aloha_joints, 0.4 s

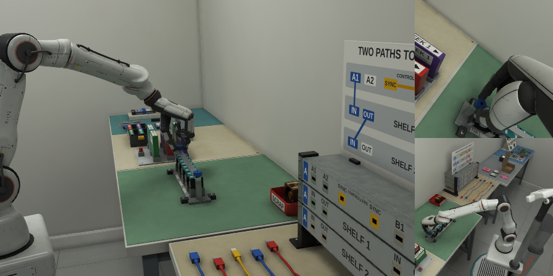R joints -24 15 98 -48 46 46, 682 207 100, 4 -1 -100, 98 -20 4, 8, tips 19 45 177, 24 86 179, 9 63 99, -14 58 89, -31 58 80. Torso joints 407. Base. Camera 120 -1239 530, 41 88 -25, 90 -43 -4
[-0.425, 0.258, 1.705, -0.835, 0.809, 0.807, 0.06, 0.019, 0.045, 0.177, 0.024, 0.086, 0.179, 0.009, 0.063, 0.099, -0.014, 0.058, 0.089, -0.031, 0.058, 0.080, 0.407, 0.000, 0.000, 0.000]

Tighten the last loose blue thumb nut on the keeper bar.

[-0.426, 0.258, 1.704, -0.835, 0.810, 0.808, 0.12, 0.020, 0.040, 0.176, 0.024, 0.090, 0.179, 0.009, 0.063, 0.099, -0.014, 0.058, 0.088, -0.030, 0.058, 0.079, 0.407, 0.000, 0.000, 0.000]
